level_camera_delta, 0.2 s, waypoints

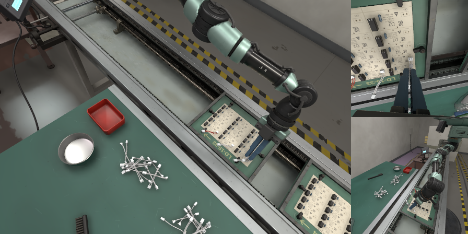R 306 577 204, -21 91 -37, 56 -19 -80, 4. Camera 604, 9 86 50, 99 -11 0

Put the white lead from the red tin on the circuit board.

R500503500500500500496
